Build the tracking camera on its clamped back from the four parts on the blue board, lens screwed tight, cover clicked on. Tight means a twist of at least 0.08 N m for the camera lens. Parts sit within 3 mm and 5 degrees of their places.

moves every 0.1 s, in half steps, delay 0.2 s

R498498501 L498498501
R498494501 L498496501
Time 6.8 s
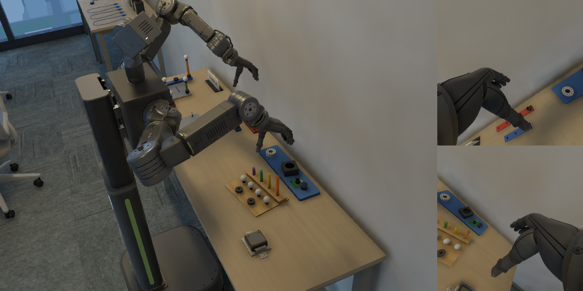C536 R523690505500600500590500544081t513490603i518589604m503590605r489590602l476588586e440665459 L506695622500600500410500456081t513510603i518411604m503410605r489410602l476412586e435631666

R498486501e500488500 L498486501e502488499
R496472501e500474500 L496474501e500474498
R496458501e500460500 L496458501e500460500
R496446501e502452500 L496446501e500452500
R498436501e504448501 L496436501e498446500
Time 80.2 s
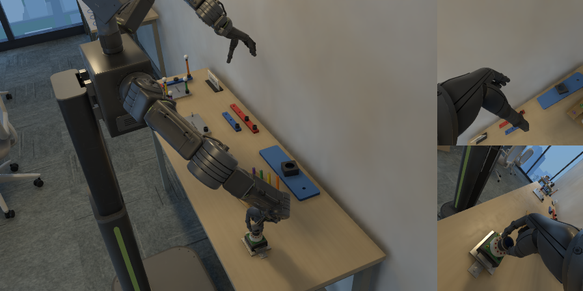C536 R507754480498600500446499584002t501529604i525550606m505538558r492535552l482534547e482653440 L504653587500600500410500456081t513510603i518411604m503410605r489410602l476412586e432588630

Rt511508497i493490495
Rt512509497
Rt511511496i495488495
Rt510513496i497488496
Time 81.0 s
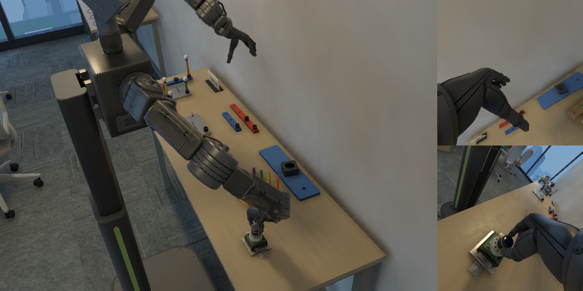C536 R507754480498600500446499584011t512523604i513555605m505538558r492535552l482534547e482653440 L504653587500600500410500456081t513510603i518411604m503410605r489410602l476412586e432588630

Rt494497500i506502500
Rt488501500i511498500
Rt485506500i513494500
Rt490508500i510493500
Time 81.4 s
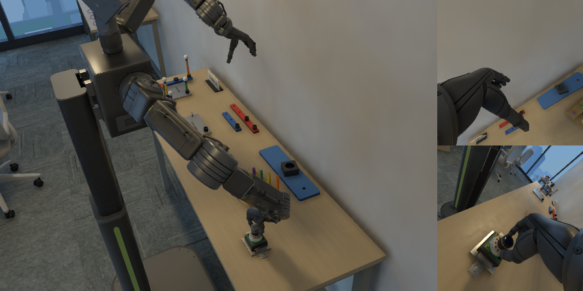C536 R507754480498600500446499584018t507518604i518559606m505538558r492535552l482534547e482653440 L504653587500600500410500456081t513510603i518411604m503410605r489410602l476412586e432588630

Rt498510500i503491499
Rt507512499i496488497
Rt510513498i492486496
Rt511508499i493490497
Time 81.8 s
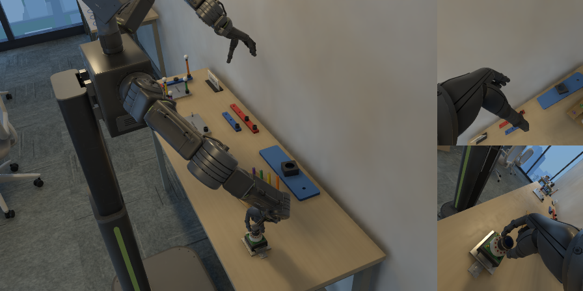C536 R507754480498600500446499584004t499528605i526550605m505538558r492535552l482534547e482653440 L504653587500600500410500456081t513510603i518411604m503410605r489410602l476412586e432588630

hold
Rt511506499
Rt511507498i495491496
Rt512508497i494490495
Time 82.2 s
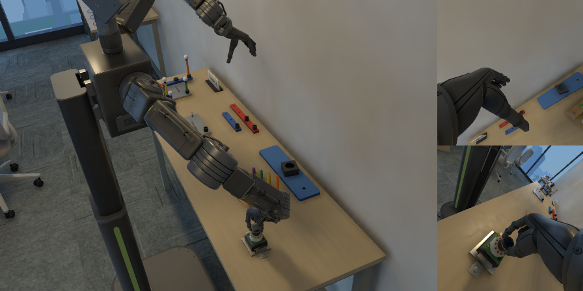C536 R507754480498600500446499584004t502528604i524551606m505538558r492535552l482534547e482653440 L504653587500600500410500456081t513510603i518411604m503410605r489410602l476412586e432588630

Ri493490495
Rt511511496
Rt510512496i495488496
Rt509513496
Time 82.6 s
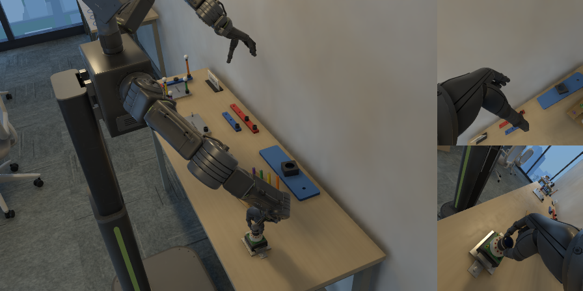C536 R507754480498600500446499584010t507524604i518554605m505538558r492535552l482534547e482653440 L504653587500600500410500456081t513510603i518411604m503410605r489410602l476412586e432588630

Rt504499500i497501500
Rt501496500i499504500
Rt499495500i500504500
Rt496496500i504503500
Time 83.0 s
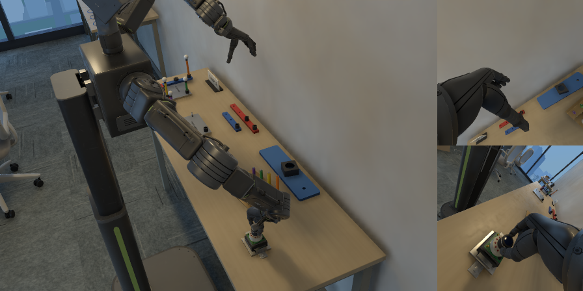C536 R507754480498600500446499584014t513521604i513557606m505538558r492535552l482534547e482653440 L504653587500600500410500456081t513510603i518411604m503410605r489410602l476412586e432588630

Rt490500500i509500500
Rt486504500i513496500
Rt487507500i512493500
Rt494508500i506492500
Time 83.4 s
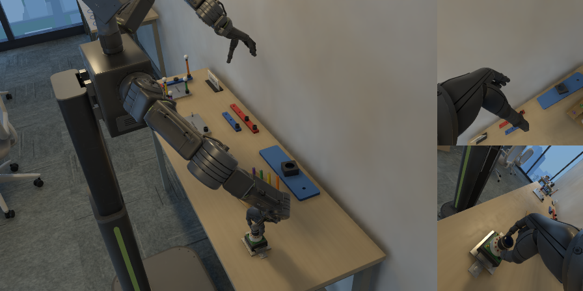C536 R507754480498600500446499584018t507518604i519559606m505538558r492535552l482534547e482653440 L504653587500600500410500456081t513510603i518411604m503410605r489410602l476412586e432588630

Rt503511499i498489498
Rt510513498i493486496
Rt512509499
Ri494490497
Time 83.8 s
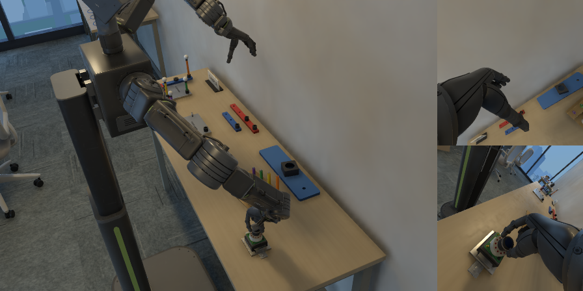C536 R507754480498600500446499584004t499528604i526550605m505538558r492535552l482534547e482653440 L504653587500600500410500456081t513510603i518411604m503410605r489410602l476412586e432588630

Ri493490496
Rt511508499i493490496
Rt511509497i493490495
Rt512510497
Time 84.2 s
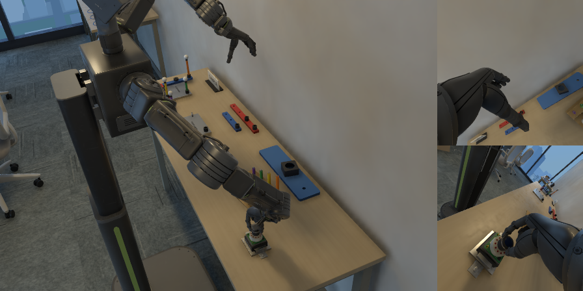C536 R507754480498600500446499584006t502526605i524551606m505538558r492535552l482534547e482653440 L504653587500600500410500456081t513510603i518411604m503410605r489410602l476412586e432588630

Rt511511496i494489495
Rt510512496i495488496
Rt509513496
Rt504500500i497501500
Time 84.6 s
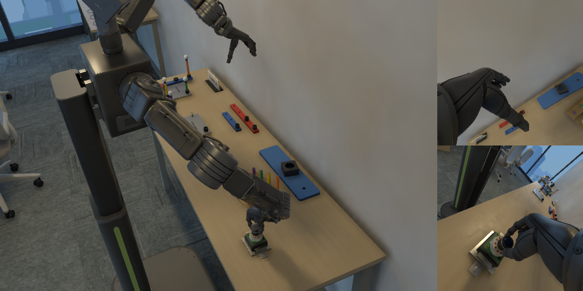C536 R507754480498600500446499584011t508523605i517554605m505538558r492535552l482534547e482653440 L504653587500600500410500456081t513510603i518411604m503410605r489410602l476412586e432588630

Rt501497500i498503500
Rt500495500i499504500
Rt498496500i501503500
Rt493498500i507501500
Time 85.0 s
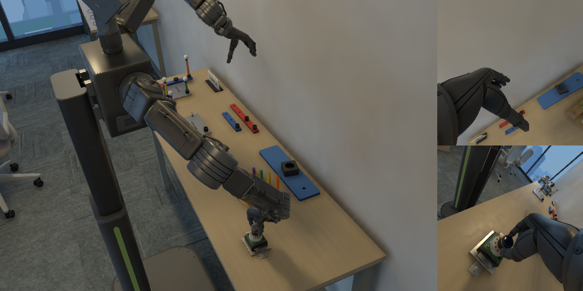C536 R507754480498600500446499584015t512520605i512558606m505538558r492535552l482534547e482653440 L504653587500600500410500456081t513510603i518411604m503410605r489410602l476412586e432588630

Rt488503500i512497500
Rt486506500i514494500
Rt491508499i509493499
Rt499510499i501491498
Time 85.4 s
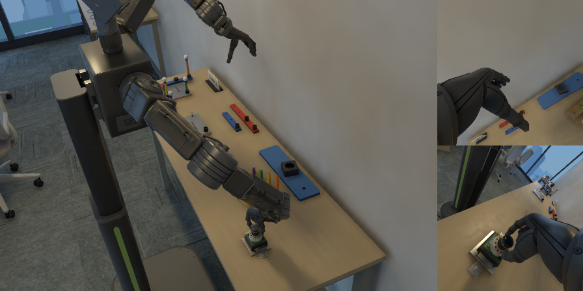C536 R507754480498600500446499584016t504519605i521558606m505538558r492535552l482534547e482653440 L504653587500600500410500456081t513510603i518411604m503410605r489410602l476412586e432588630

Rt507513499i494488497
Rt510513498i492486496
Rt511508500i494490498
Rt511507499
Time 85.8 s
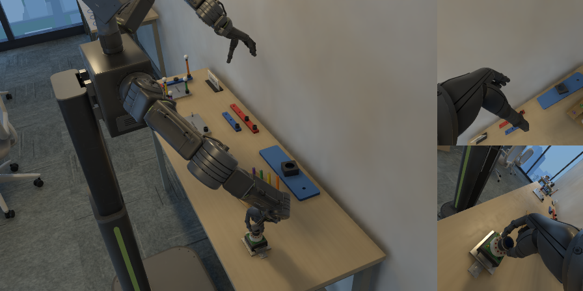C536 R507754480498600500446499584004t499528604i525550605m505538558r492535552l482534547e482653440 L504653587500600500410500456081t513510603i518411604m503410605r489410602l476412586e432588630

R498500501t511507499i494490496
Rt511508498
Rt511509497i493489495
Rt512510496i494489495
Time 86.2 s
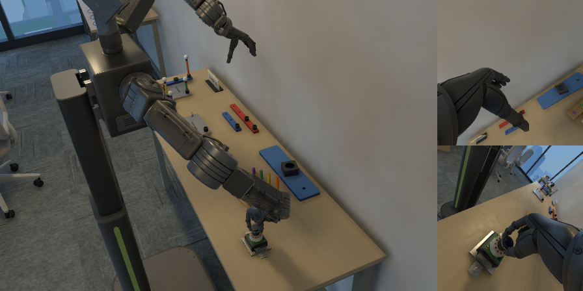C536 R507754480498600500446499584006t502526604i523552606m505538558r492535552l482534547e482653440 L504653587500600500410500456081t513510603i518411604m503410605r489410602l476412586e432588630

Rt511511496i494489496
Rt510512496
Rt509513496
Rt502498500i498501500
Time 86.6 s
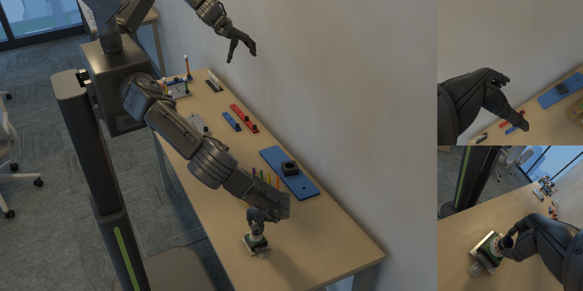C536 R507755480498600500446499584011t509523604i515555606m505538558r492535552l482534547e483653440 L504653587500600500410500456081t513510603i518411604m503410605r489410602l476412586e432588630

Rt501495500i499504500
Rt499495500i500504500
Rt495497500i504503500
Rt489501500i510499500
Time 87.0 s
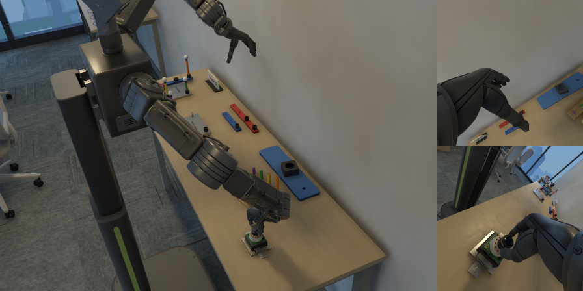C536 R507755480498600500446499584016t513519604i513558606m505538558r492535552l482534547e482653440 L504653587500600500410500456081t513510603i518411604m503410605r489410602l476412586e432588630

Rt486505500i514495500
Rt488507500i512493500
Rt496509500i505492499
Rt504511499i496489497
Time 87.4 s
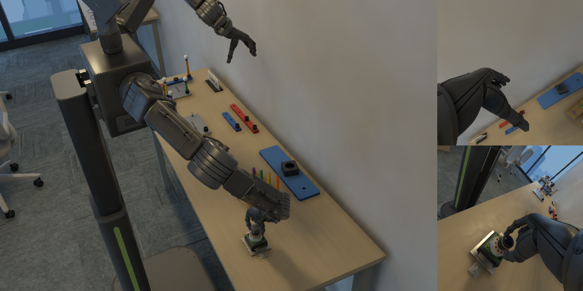C536 R507755480498600500446499584014t501521604i524557606m505538558r492535552l482534547e482653440 L504653587500600500410500456081t513510603i518411604m503410605r489410602l476412586e432588630

Rt510514499i492486496
Rt511508499i493490497
Rt511506499
hold
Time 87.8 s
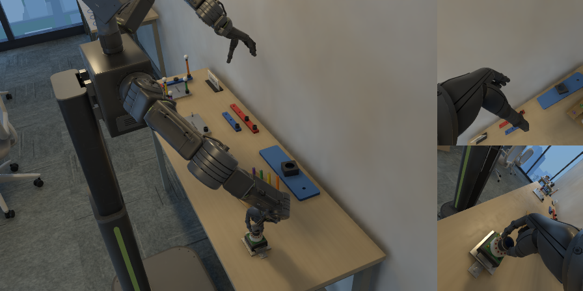C536 R507755480498600500446499584002t501530604i525549605m505538558r492535552l482534547e483653440 L504653587500600500410500456081t513510603i518411604m503410605r489410602l476412586e432588630

Rt510507498i495491496
Rt510508498i494491496
Rt511509497i493490495
Rt511510497
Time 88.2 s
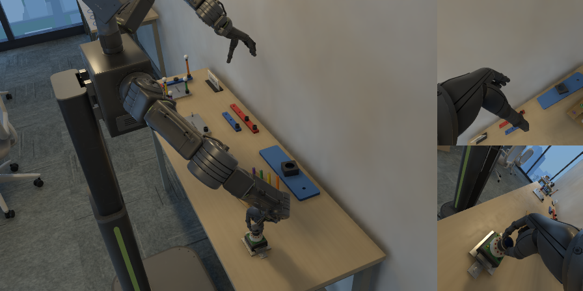C536 R507755480498600500446499584005t504527604i523551606m505538558r492535552l482534547e483653440 L504653587500600500410500456081t513510603i518411604m503410605r489410602l476412586e432588630

Rt510511496i495489496
Rt509513496
Rt504499500i497501500
Rt502496500i498504500
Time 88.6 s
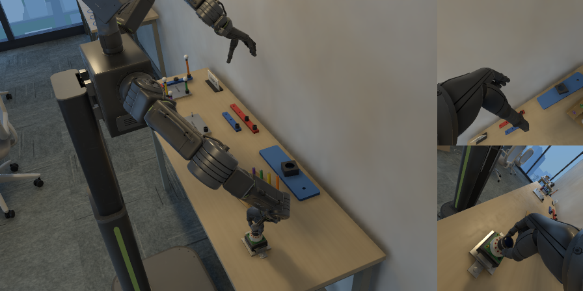C536 R507755480498600500446499584011t510523605i515554605m505538558r492535552l482534547e483653440 L504653587500600500410500456081t513510603i518411604m503410605r489410602l476412586e432588630

Rt500495500i499505500
Rt498496500i502503500
Rt492499500i508500500
Rt487504500i513496500
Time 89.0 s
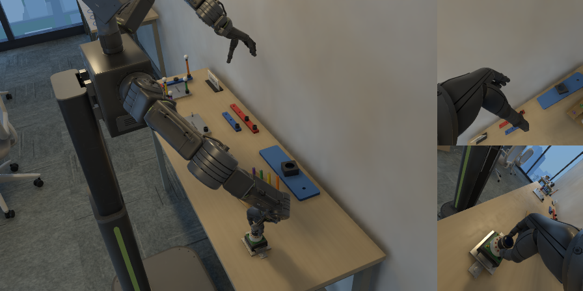C536 R507755480498600500446499584018t512518605i513560606m505538558r492535552l482534547e482653440 L504653587500600500410500456081t513510603i518411604m503410605r489410602l476412586e432588630

Rt486507500i513493500
Rt492508499i507492499
Rt501510499i499490498
Rt509513499i494487497
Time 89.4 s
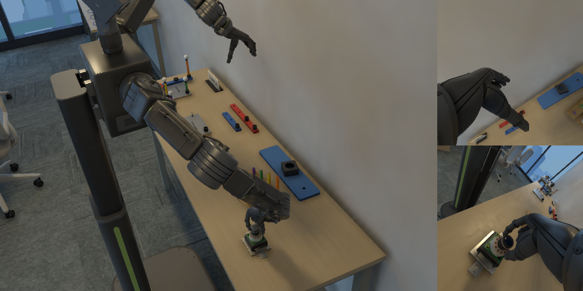C536 R507755480498600500446499584012t498522605i526555606m505538558r492535552l482534547e482653440 L504653587500600500410500456081t513510603i518411604m503410605r489410602l476412586e432588630

Rt511513498i493487496
Rt511507499i494491497
hold
Rt510505499i494491496
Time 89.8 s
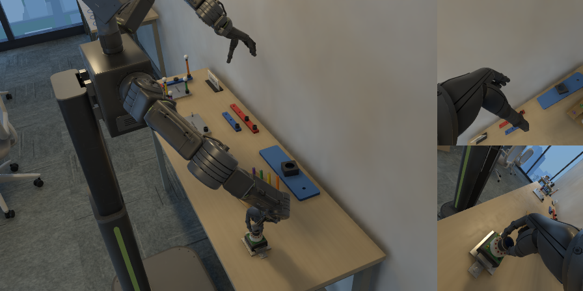C536 R507755480498600500446499584001t502530604i525549605m505538558r492535552l482534547e483653440 L504653587500600500410500456081t513510603i518411604m503410605r489410602l476412586e432588630

Rt510507498i494491496
Rt511508497i494490495
Rt511510497i494490496
Rt511511496i495489496
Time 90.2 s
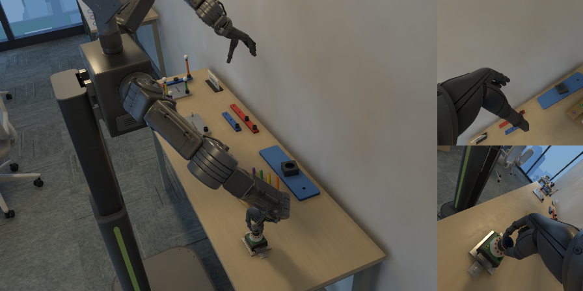C536 R507755480498600500446499584007t505525604i520553605m505538558r492535552l482534547e483653440 L504653587500600500410500456081t513510603i518411604m503410605r489410602l476412586e432588630

Ri496488496
Rt508513496
Rt502498500i498502500
Rt500495500i499505500
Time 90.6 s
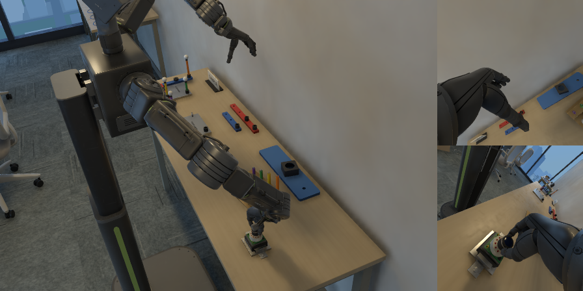C536 R507755480498600500446499584011t511523604i514555606m505538558r492535552l482534547e483653440 L504653587500600500410500456081t513510603i518411604m503410605r489410602l476412586e432588630

Ri501505500
Rt494497500i506502500
Rt488502500i511498500
Rt485506500i513494500
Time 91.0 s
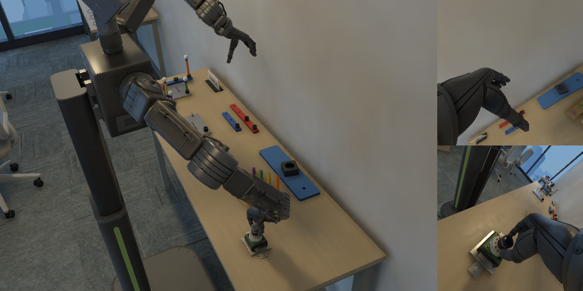C536 R507755480498600500446499584018t511518604i514560606m505538558r492535552l482534547e482653440 L504653587500600500410500456081t513510603i518411604m503410605r489410602l476412586e432588630

Rt489508500i510493500
Rt498509500i503491499
Rt507512499i496488497
Rt511513498i493486496
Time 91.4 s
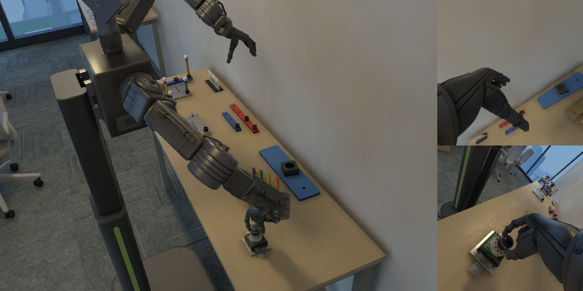C536 R507755480498600500446499584010t497523605i527554606m505538558r492535552l482534547e482653440 L504653587500600500410500456081t513510603i518411604m503410605r489410602l476412586e432588630

Rt511508499i493490497
Rt510506499
Rt510506499
Rt511508498i494490496
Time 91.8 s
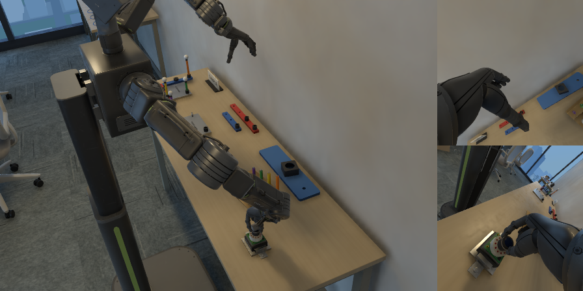C536 R507755480498600500446499584004t502528604i524551606m505538558r492535552l482534547e483653440 L504653587500600500410500456081t513510603i518411604m503410605r489410602l476412586e432588630

Rt511509497i494490495
Rt512510497i494489495
Rt511511496i494488495
Rt510512496i495488496
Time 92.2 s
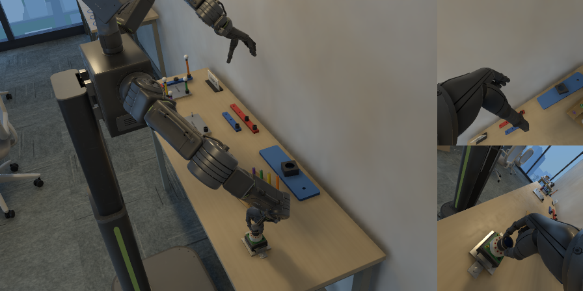C536 R507755480498600500446499584009t506524604i519554606m505538558r492535552l482534547e483653440 L504653587500600500410500456081t513510603i518411604m503410605r489410602l476412586e432588630

Rt509513496
Rt503499500i498501500
Rt501496500i500504500
Rt499495500i500505500
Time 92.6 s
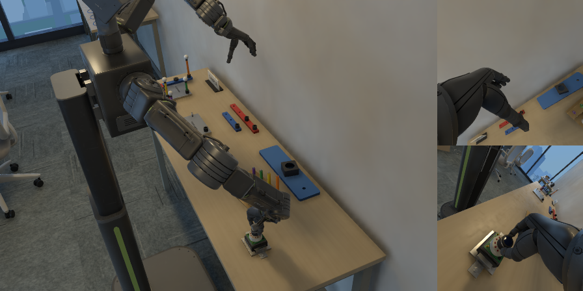C536 R507755480498600500446499584012t513523604i513556606m505538558r492535552l482534547e483653440 L504653587500600500410500456081t513510603i518411604m503410605r489410602l476412586e432588630

Rt496496500i503503500
Rt491500500i509500500
Rt486504500i513495500
Rt487507500i513493500
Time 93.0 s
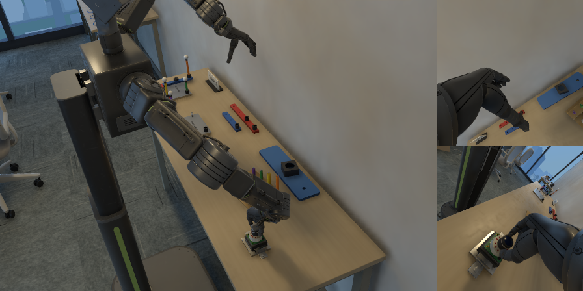C536 R507755480498600500446499584018t511518604i514560606m505538558r492535552l482534547e482653440 L504653587500600500410500456081t513510603i518411604m503410605r489410602l476412586e432588630

Rt494508499i506492499
Rt503511499i498490498
Rt510513498i493487496
Rt512509500i493489497
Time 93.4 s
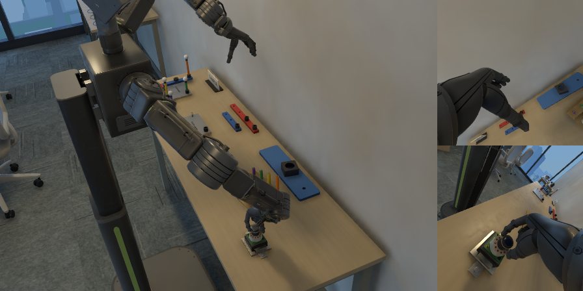C536 R507755480498600500446499584008t498525604i528552605m505538558r492535552l482534547e482653440 L504653587500600500410500456081t513510603i518411604m503410605r489410602l476412586e432588630

hold
Rt510507499i494490497
Rt511508498i494490496
Rt511508497i493489495
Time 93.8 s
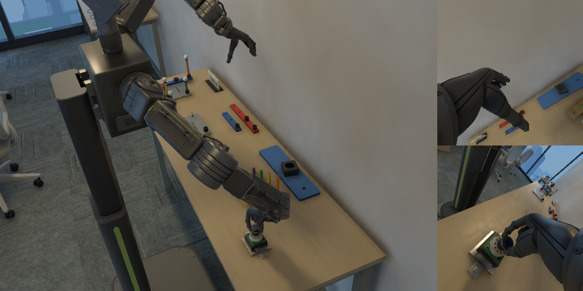C536 R507755480498600500446499584005t502527605i524552606m505538558r492535552l482534547e483653440 L504653587500600500410500456081t513510603i518411604m503410605r489410602l476412586e432588630

Rt511509497i493489495
Rt511511496
Rt511512496i496488496
Ri497488496
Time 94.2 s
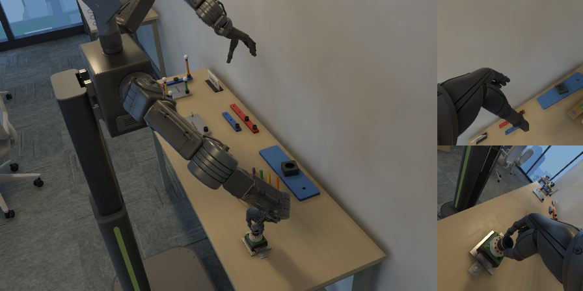C536 R507755480498600500446499584010t506524604i518554606m505538558r492535552l482534547e483653440 L504653587500600500410500456081t513510603i518411604m503410605r489410602l476412586e432588630

Rt504499500i496500500
Rt502497500i498503500
Rt500495500i499505500
Rt499496500i502503500
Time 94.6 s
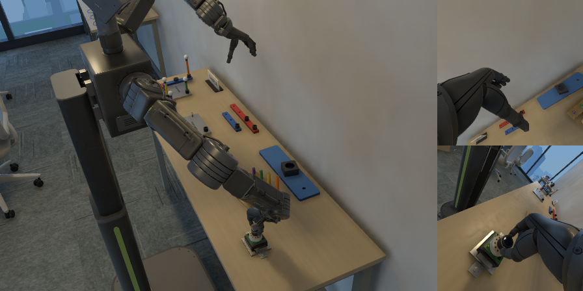C536 R507755480498600500446499584013t512522604i513556606m505538558r492535552l482534547e483653440 L504653587500600500410500456081t513510603i518411604m503410605r489410602l476412586e432588630

Rt493498500i507501500
Rt488503500i512497500
Rt485506500i513494500
Rt491508500i509493499
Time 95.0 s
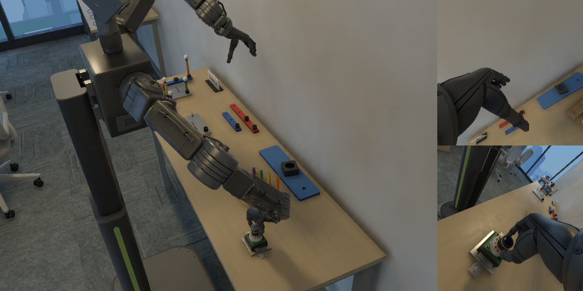C536 R507755480498600500446499584018t509518604i517559606m505538558r492535552l482534547e482653440 L504653587500600500410500456081t513510603i518411604m503410605r489410602l476412586e432588630

Rt499510500i501491499
Rt508513499i495488497
Rt510513498i492486496
Rt511508499i494490497
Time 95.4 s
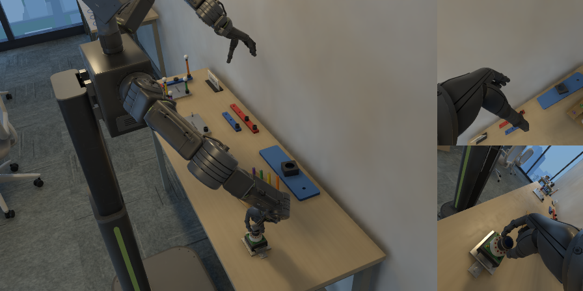C536 R507755480498600500446499584005t499527605i527551605m505538558r492535552l482534547e482653440 L504653587500600500410500456081t513510603i518411604m503410605r489410602l476412586e432588630

hold
Rt511507499i494490496
Rt511508498i493490496
Rt512509497i493490495
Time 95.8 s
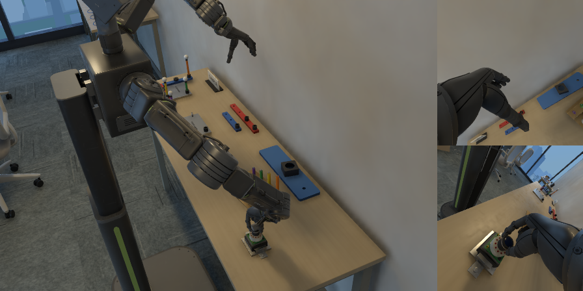C536 R507755480498600500446499584005t502528604i525551606m505538558r492535552l482534547e483653440 L504653587500600500410500456081t513510603i518411604m503410605r489410602l476412586e432588630

Rt512510496i494489495
Rt511511496i495489496
Ri496488496
Rt508513496
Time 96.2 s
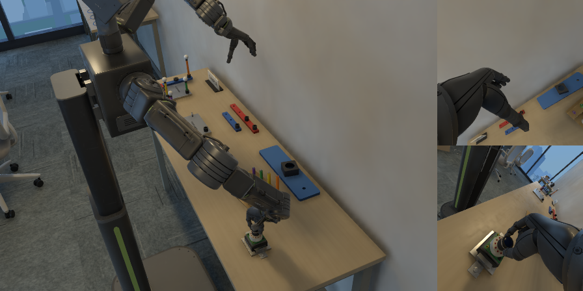C536 R507755480498600500446499584010t508524604i518554605m505538558r492535552l482534547e483653440 L504653587500600500410500456081t513510603i518411604m503410605r489410602l476412586e432588630

Rt502498500i498501500
Rt500495500i499504500
Ri500505500
Rt495497500i504503500
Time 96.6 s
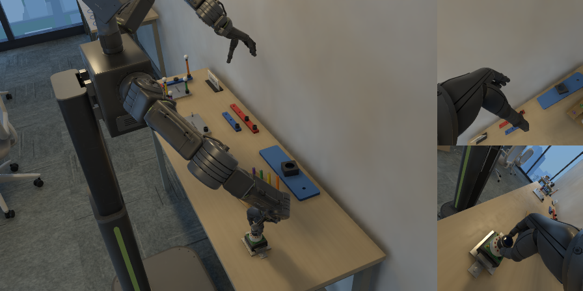C536 R507755480498600500446499584013t513522604i513556606m505538558r492535552l482534547e483653440 L504653587500600500410500456081t513510603i518411604m503410605r489410602l476412586e432588630

Rt489501500i510499500
Rt485505500i513495500
Rt487507500i511493500
Rt496509499i505492499
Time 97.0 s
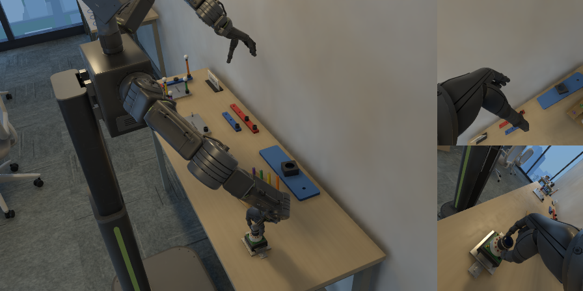C536 R507755480498600500446499584017t506519605i519559606m505538558r492535552l482534547e482653440 L504653587500600500410500456081t513510603i518411604m503410605r489410602l476412586e432588630

Rt505512499i497489498
Rt511514498i493486496
Rt511508500i493489497
Rt510506500i494491497
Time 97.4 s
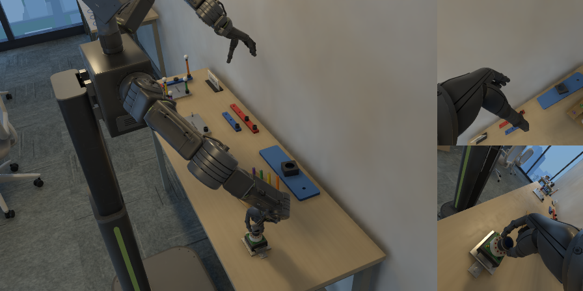C536 R507755480498600500446499584002t500530604i526550605m505538558r492535552l482534547e483653440 L504653587500600500410500456081t513510603i518411604m503410605r489410602l476412586e432588630

Rt510505499
Rt511507498i494491496
Rt511508497i494490495
Rt511509497i493490495
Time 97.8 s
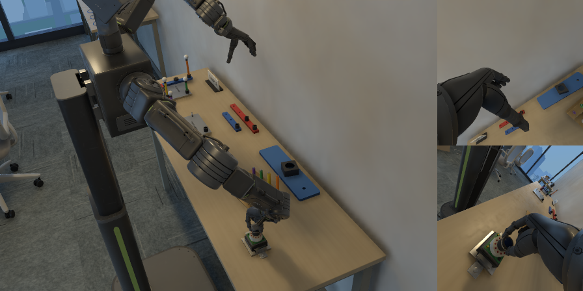C536 R507755480498600500446499584005t502527605i523551606m505538558r492535552l482534547e483653440 L504653587500600500410500456081t513510603i518411604m503410605r489410602l476412586e432588630

Rt511510496
Rt511512496i496488496
Ri497487496
Rt503499500i497501500
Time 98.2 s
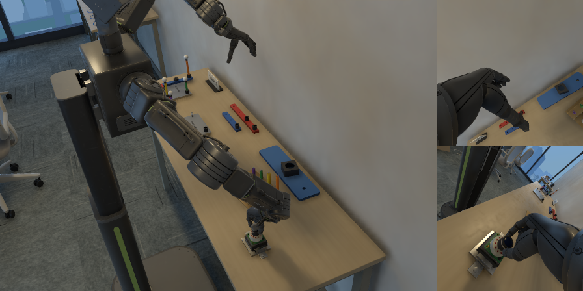C536 R507755480498600500446499584011t508523604i516555605m505538558r492535552l482534547e483653440 L504653587500600500410500456081t513510603i518411604m503410605r489410602l476412586e432588630

Rt501496500i498503500
Rt500495500i500504500
Rt498496500i503503500
Rt492499500i508501500
